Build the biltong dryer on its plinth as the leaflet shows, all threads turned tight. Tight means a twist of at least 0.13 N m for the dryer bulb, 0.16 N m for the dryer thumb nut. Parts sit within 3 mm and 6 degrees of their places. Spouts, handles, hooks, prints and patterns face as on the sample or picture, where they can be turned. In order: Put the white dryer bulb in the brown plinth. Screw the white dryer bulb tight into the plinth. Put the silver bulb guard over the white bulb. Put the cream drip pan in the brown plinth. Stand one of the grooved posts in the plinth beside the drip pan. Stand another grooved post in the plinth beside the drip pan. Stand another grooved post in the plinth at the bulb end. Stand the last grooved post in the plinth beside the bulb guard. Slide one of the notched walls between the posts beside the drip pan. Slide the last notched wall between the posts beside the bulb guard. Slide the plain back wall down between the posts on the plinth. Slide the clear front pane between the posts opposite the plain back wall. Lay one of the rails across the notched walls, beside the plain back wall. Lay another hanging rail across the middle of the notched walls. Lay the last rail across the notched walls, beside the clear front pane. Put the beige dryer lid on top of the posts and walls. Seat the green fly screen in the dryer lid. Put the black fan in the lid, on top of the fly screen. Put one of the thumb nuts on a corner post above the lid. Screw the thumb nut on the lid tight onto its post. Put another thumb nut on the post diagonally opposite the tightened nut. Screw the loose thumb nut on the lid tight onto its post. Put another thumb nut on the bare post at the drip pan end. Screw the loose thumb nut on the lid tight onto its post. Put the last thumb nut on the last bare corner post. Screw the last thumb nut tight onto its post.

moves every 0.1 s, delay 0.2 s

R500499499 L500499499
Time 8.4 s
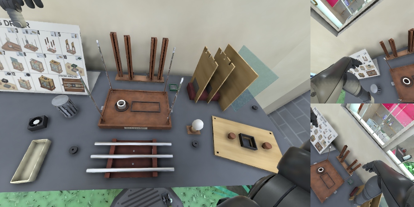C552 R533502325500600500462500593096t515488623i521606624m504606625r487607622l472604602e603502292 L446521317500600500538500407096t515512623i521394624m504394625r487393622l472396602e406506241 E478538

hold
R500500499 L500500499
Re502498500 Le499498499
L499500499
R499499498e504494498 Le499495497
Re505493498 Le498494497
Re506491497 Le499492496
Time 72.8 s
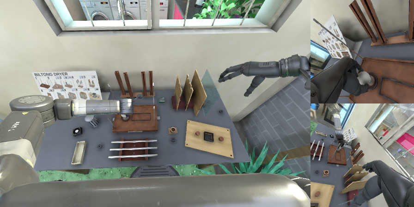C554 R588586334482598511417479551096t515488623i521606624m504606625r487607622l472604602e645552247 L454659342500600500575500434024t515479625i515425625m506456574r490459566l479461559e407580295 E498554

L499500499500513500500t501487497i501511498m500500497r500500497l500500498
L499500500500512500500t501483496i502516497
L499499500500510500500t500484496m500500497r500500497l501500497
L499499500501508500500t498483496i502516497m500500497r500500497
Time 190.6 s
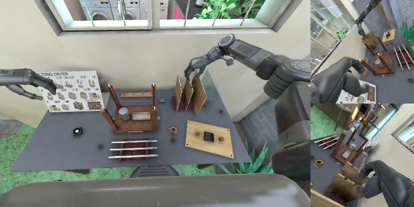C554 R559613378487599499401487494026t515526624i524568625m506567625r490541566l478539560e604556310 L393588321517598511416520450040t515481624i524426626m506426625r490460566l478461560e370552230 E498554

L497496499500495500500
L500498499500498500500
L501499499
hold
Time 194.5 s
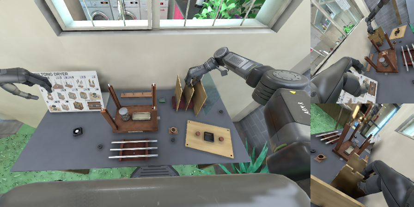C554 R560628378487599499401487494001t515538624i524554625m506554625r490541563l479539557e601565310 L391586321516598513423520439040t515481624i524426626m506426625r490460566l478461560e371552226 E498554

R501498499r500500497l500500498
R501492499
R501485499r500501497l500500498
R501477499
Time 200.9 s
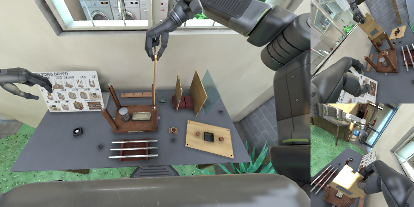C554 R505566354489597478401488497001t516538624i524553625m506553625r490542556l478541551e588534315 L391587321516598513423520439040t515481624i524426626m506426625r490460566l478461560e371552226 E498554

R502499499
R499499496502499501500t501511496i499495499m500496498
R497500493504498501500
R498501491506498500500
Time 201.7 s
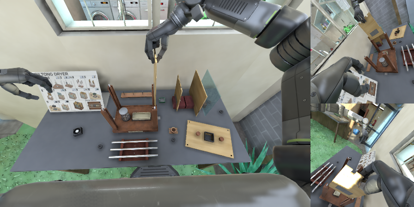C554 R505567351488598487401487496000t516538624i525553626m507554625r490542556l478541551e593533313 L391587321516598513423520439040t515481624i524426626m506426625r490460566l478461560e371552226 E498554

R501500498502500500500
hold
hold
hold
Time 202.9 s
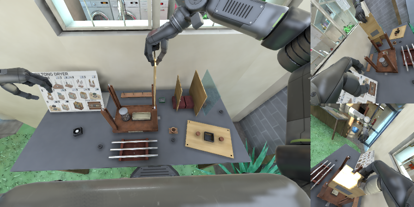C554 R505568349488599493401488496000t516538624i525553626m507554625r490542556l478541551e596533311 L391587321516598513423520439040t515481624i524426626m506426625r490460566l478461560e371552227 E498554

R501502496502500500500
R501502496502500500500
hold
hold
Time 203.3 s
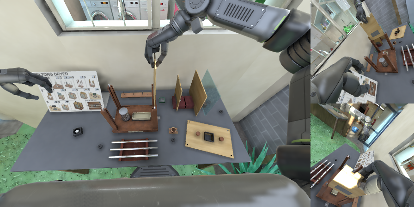C554 R505570348487599495401487496000t516538624i525553626m507554625r490542556l478541551e598533311 L391587321516598513423520439040t515481624i524426626m506426625r490460566l478461560e371552226 E498554

hold
R502502497502500500500e502496498
R501506494503500500500
R500508493503499500500
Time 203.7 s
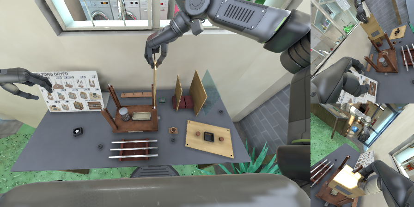C554 R505570348487599496401487496000t516538624i525553626m507554625r490542556l478541551e598533311 L391587321516598513423520439040t515481624i524426626m506426625r490460566l478461560e371552227 E498554

R499511493503499499500
R499514494503500498500
R499516495
R500521497501500499500
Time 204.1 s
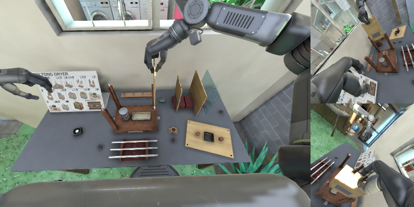C554 R504575346488599501401488495000t516538624i525553626m507554625r490542556l478541551e600533310 L391587321516598513423520439040t515481624i524426626m506426625r490460566l478461560e371552227 E498554

R501527499e500509502
R501531499e500510502
R501531499
R501531499
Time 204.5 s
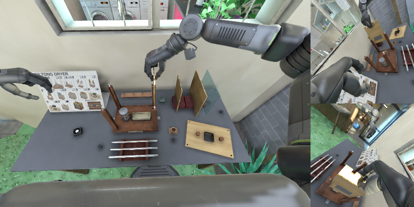C554 R504586345490599502401490495000t516538624i525553626m507554625r490542556l478541551e600536310 L391587321516598513423520439040t515481624i524426626m506426625r490460566l478461560e371552227 E498554

R501531499
R502531499
R502531499e497514503
R501531500e496513503
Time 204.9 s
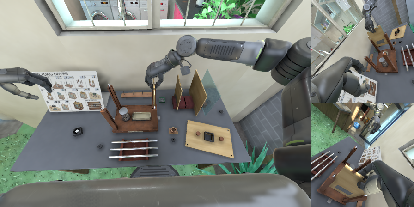C554 R504600345490599502401490495000t516538624i525553626m507554625r490542556l478541551e600543311 L391586321516598513423520439040t515481624i524426626m506426625r490460566l478461560e371552227 E498554

R501531499e497514502
R501529499t502511496 Le500501500
R501524499
R501520498
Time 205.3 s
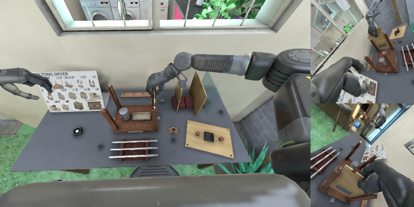C554 R504615345490599502401490495000t516538624i525553626m507554625r490542556l478541551e600551312 L391587321516598513423520439040t515481624i524426626m506426625r490460566l478461560e371552227 E498554

R501510500
R501508500
R501507499
hold
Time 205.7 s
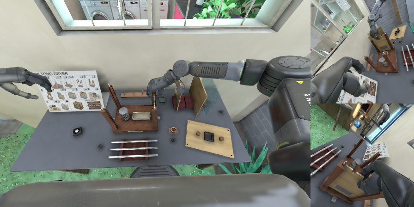C554 R504622345490599502401490495000t516538624i525553626m507554625r490542556l478541551e599555313 L391586321516598513423520439040t515481624i524426626m506426625r490460566l478461560e371552227 E498554

hold
Rt501508498i498496498m499497499
R501500499t500503499i499499499m500499499
Rt500499500i500501500m500501500
Rt500499500i501501500m500501500
Rt500498500i500502500m500502500
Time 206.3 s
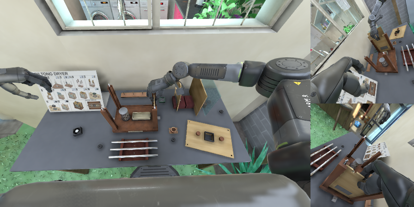C554 R504623345490599502401490495001t516538624i524554626m506554625r490542556l478541551e599556313 L391586321516598513423520439040t515481624i524426626m506426625r490460566l478461560e371552227 E498554

Rt501498500i500503500m500503500
Rt500494500i500507500m500507500r500499501l500499501
Rt500489500i500512500m500511500r500497503l501498503
Rt499492500r500498506l501498505
hold
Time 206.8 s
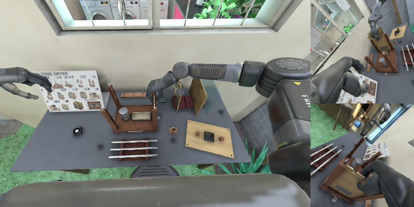C554 R504624345490599502401490495008t516534624i524558626m506558625r490542556l478541551e598556313 L391586321516598513423520439040t515481624i524426626m506426625r490460566l478461560e371552227 E498554

Rr500500503
Rr500500502l500500502
Ri499500500r500500502
Rr500500502l500500502
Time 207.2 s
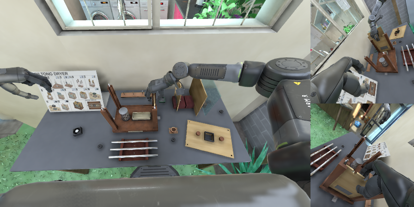C554 R504623345490599502401490495026t515526624i524568626m506567625r490540563l478539557e598556313 L391586321516598513423520439040t515481624i524426626m506426625r490460566l478461560e371552227 E498554

Rr500500502
Rr500500502l501500502
Rr500500502
R501498500e498496501
R501492500e500493500
R501485499e501490500
R503476500e503487499
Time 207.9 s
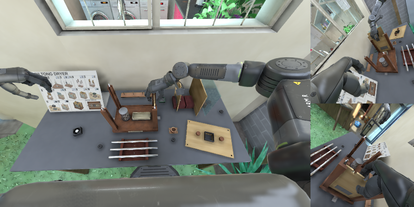C554 R504624345490599502401490495026t515526624i523568626m506567625r490540566l479539559e598556313 L391586321516598513423520439040t515481624i524426626m506426625r490460566l478461560e371552227 E498554

R506470503e506486497
R514475510e509492495
R524487517499500501500e511501494
R534496524e511508494
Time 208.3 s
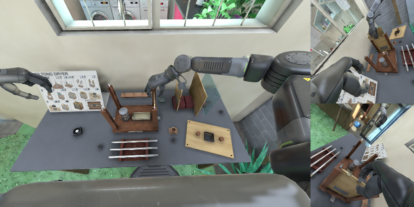C554 R505614346490599502401490495026t515526624i523568626m506567625r490540566l479539559e600551312 L391586321516598513423520439040t515481624i524426626m506426625r490460566l478461560e371552227 E498554

R539500529499499501500e508509495
R541501532 Le500500500
R541503531499500501500
R540502529
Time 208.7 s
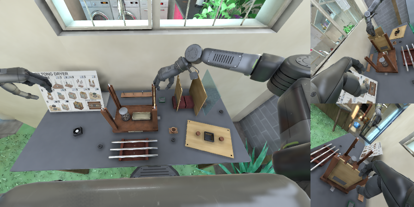C554 R518611356488599501401488494026t515526624i523568626m506567625r490540566l479539559e604553310 L391586321516598513423520439040t515481624i524426626m506426625r490460566l478461560e371552227 E498554

R538500528499500500500
R533501524499499500500e491502504
R527501520e490500505
R519500514
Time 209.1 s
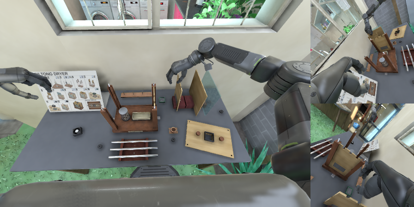C554 R534612370487599500401487494026t515526624i523568626m506567625r490540566l479539559e604557310 L391586321516598513423520439040t515481624i524426626m506426625r490460566l478461560e371552226 E498554

R513500508500500500500
R507499503
R503499500
hold
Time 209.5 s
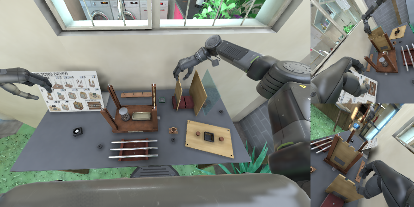C554 R543613377487599499401487494026t515526624i523568626m506567625r490540566l479539559e601558311 L391587321516598513423520439040t515481624i524426626m506426625r490460566l478461560e371552226 E498554

hold
R501504499
R501511499
R501517499
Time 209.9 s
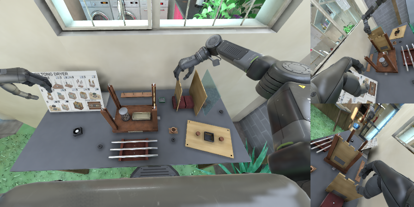C554 R543613377487599499401487494026t515526624i523568626m506567625r490540566l479539559e600558312 L391586321516598513423520439040t515481624i524426626m506426625r490460566l478461560e371552226 E498554

R501519499
R501520499
R500520499
R500516499
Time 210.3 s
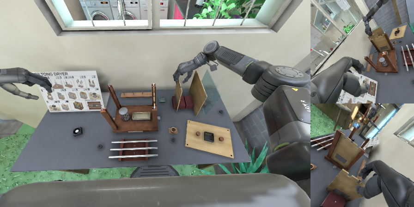C554 R543621377487599499401487494026t515526624i523568626m506567625r490540566l479539559e599562312 L391586321516598513423520439040t515481624i524426626m506426625r490460566l478461560e371552226 E498554

R501510499
R502504499
hold
hold
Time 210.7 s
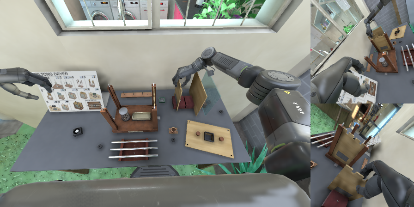C554 R543627377487599499401487494026t515526624i523568626m506567625r490540566l479539559e598566312 L391586321516598513423520439040t515481624i524426626m506426625r490460566l478461560e371552226 E498554

Rt500503500i500496500m500497500
Rt500505500i500494500m500495500
Ri500494500m500495500
Rt500504500i500493500m500495500
Rt500504500i500494500m500495500
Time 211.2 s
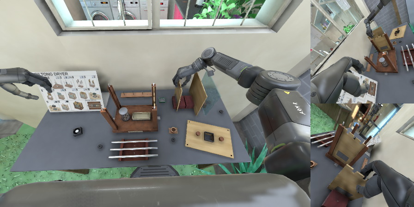C554 R543627377487599499401487494021t515528624i523564626m506565625r490540566l479539559e598566312 L391586321516598513423520439040t515481624i524426626m506426625r490460566l478461560e371552226 E498554

Rt500504500i500493499m500495500
Rt500504500i500493499m500495500
Rt500504500i500494500m500495500
Rt500504500i500496500m500495500
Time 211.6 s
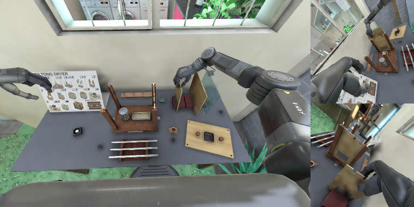C554 R543627377487599499401487494009t515533624i523557626m506558625r490540566l479539559e598566312 L391586321516598513423520439040t515481624i524426626m506426625r490460566l478461560e371552226 E498554

Rt500501500i500499500m500499500
Rt500505498i499497498m500499498r500500499l500500499
Rt501509497i499495498m499497498r500500497l500500498
Rt501510497l501500497
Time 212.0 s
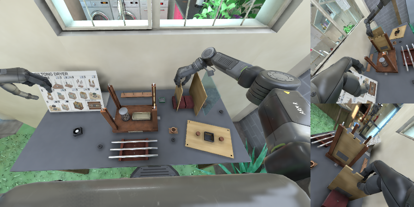C554 R543627377487599499401487494002t515535625i524553626m507553626r490540566l479539559e598566312 L391586321516598513423520439040t515481624i524426626m506426625r490460566l478461560e371552226 E498554

Ri499494498m500496499r500500497
R500499499t501509497m500496498r500500497l501501497
Rr500500497
Rr500500497l500500498
R501498499r500500497l500500498
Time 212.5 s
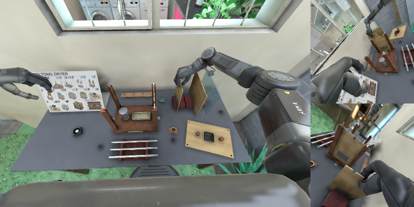C554 R543627377487599499401487494001t515537624i524552626m506553625r490540562l479540555e598566312 L391586321516598513423520439040t515481624i524426626m506426625r490460566l478461560e371552226 E498554

R501492499e501493501
R501485499r500501498l500501498
R501477499
R502473499
R502476499i498494497r500501499l500501499
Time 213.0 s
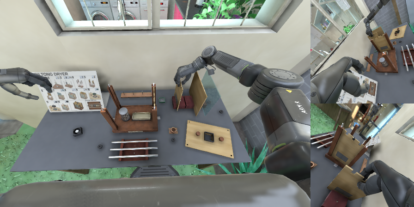C554 R543625377487599499401487494001t515537624i524552626m506553625r490540558l479540553e598564312 L391587321516598513423520439040t515481624i524426626m506426625r490460566l478461560e371552226 E498554

R501484499
R501492499
Rt501510497i498495498m500497499r499501499l500501499
hold
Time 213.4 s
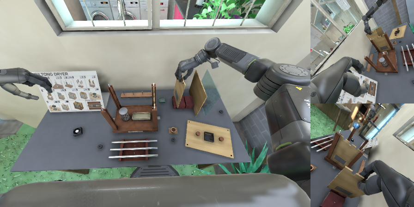C554 R543615377487599499401487494001t515537624i524552625m506553625r490541557l478541552e600560312 L391587321516598513423520439040t515481624i524426626m506426625r490460566l478461560e371552226 E498554

hold
R501495499
R501490499
R501485499
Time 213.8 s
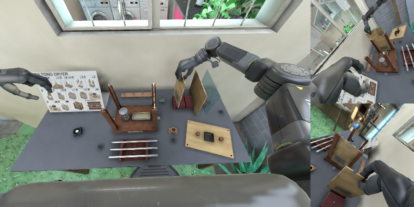C554 R543615377487599499401487494001t515537624i523552625m507553625r490542556l478542551e600560311 L391587321516598513423520439040t515481624i524426626m506426625r490460566l478461560e371552226 E498554

R501483499
R501486499e501490500
R501490499500501500500
hold
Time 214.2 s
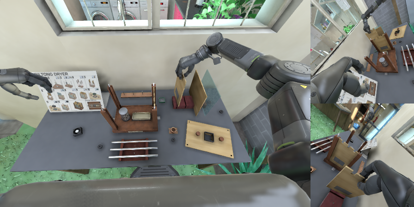C554 R543610377487599499401487494001t515537624i523552625m507553625r490542556l478542551e601558311 L391587321516598513423520439040t515481624i524426626m506426625r490460566l478461560e371552226 E498554

R501498499
R501498499
hold
B501501500
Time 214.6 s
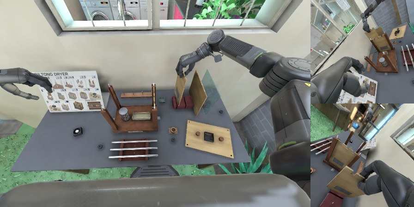C554 R543608377487599499401487495001t515537624i523552625m507553625r490542556l478542551e601556311 L391587321516598513423520439040t515481624i524426626m506426625r490460566l478461560e371552226 E498554

Ri499494498m499496498r500501499 B505506500
B510515501
B513519501
B510513500
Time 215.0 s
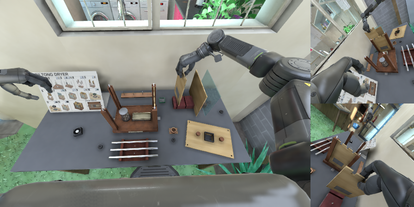C554 R543607377487599499401487495001t515537624i523552625m506553625r490542556l478542551e600556312 L391586321516598513423520439040t515481624i524426626m506426625r490460566l478461560e370552227 E498554

hold
hold
hold
hold
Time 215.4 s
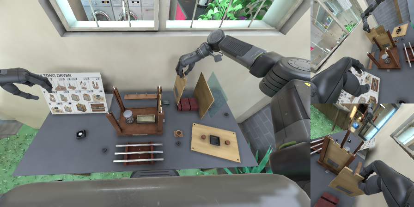C554 R544608376488599499401488494001t515537624i524552625m506553625r490543556l478542551e604555310 L392588320517598512423521439040t515481624i524426626m506426625r490460566l478461560e373552225 E498554

hold
hold
hold
hold
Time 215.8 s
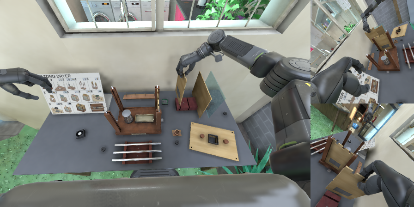C554 R543607377487599499401487495001t515537624i524552625m506553625r490543556l478542551e600556312 L390586321516598513423520439040t515481624i524426626m506426625r490460566l478461560e369552227 E498554

hold
R503498498
R501496499 L501498499
R500493499
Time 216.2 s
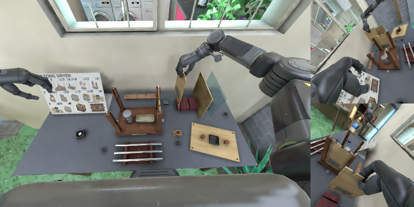C554 R544608377487599499401487495001t515537624i524552625m506553625r490543556l478542551e602556311 L391587320516598513423520439040t515481624i524426626m506426625r490460566l478461560e371552226 E498554

R500487499
R501479499
R501468499
R502460498
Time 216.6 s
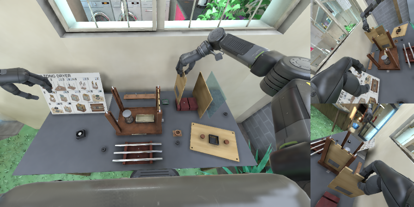C554 R543605377487599499401487495001t515537624i524552625m506553625r490543556l478542551e601554311 L391587321516598513423520439040t515481624i524426626m506426625r490460566l478461560e371552226 E498554

R502453498e499477499
R500448499501500500500e497474499
R497446498e494473500
R493447495e492475500
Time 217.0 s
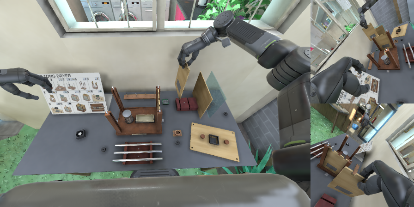C554 R543589377487599499401487495001t515537624i524552625m506553625r490543556l478542551e602547311 L391587321516598513423520439040t515481624i524426626m506426625r490460566l478461560e371552226 E498554

R484450491e492477499
R474458487e491478499
R464468483501500500500
R458478480
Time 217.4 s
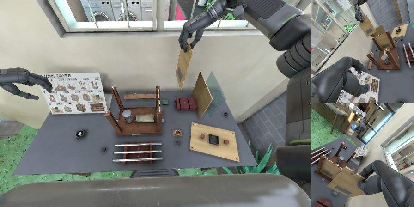C554 R539566375487599500401487494001t515537624i524552625m506553625r490543556l478542551e599536311 L391587321516598513423520439040t515481624i524426626m506426625r490460566l478461560e371552227 E498554

R454487478
R452492478e489491501
R452494478e486489502
R452495478501501501500e483490504
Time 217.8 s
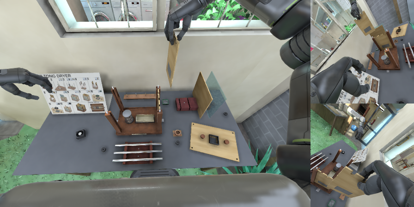C554 R521556367487599501401488494001t515537624i524552625m506553625r490543556l478542551e595530311 L391587321516598513423520439040t515481624i524426626m506426625r490460566l478461560e371552227 E498554

R451495478e480491504
R452495477e477490504
R452494478e473489504
R452494478e470488503
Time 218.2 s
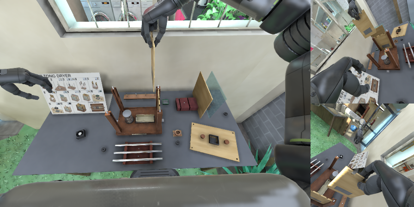C554 R499554357487599502401487495001t515537624i524552625m506553625r490543556l478542551e587525312 L391587321516598513423520439040t515481624i524426626m506426625r490460566l478461560e371552227 E498554

R452495478e468490502
R452494478501500501500e466490501
R452494478e464491500
R454495478e462490498
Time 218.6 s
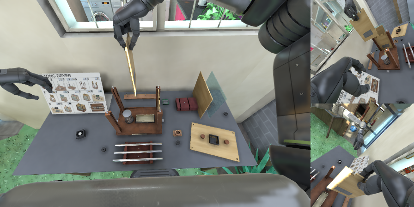C554 R478552347487599502401487495001t515537624i524552625m506553625r490543556l478542551e575520313 L391587321516598513423520439040t515481624i524426626m506426625r490460566l478461560e371552227 E498554

R459496480
R463500482
R473509487501500500500
R484517492
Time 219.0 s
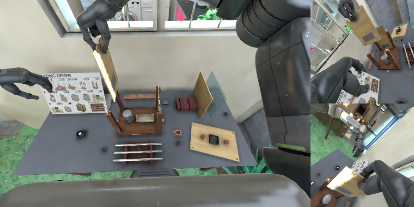C554 R458551338487599502401487495001t515537624i524552625m506553625r490543556l478542551e560517312 L391587321516598513423520439040t515481624i524426626m506426625r490460566l478461560e371552227 E498554

R493518497500500501500e493515506
R499514501498500501500
R501509505496500500500
R500505508495500500500 L501499499
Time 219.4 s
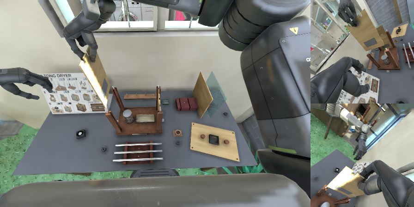C554 R449557334487599503401487495001t515537624i524552625m506553625r490543556l478542551e553520313 L391587321516598513423520439040t515481624i524426626m506426625r490460566l478461560e371552227 E498554

R500503510493500500500
R500502513492500499500
R500502513492500499500
R500502512492500499500
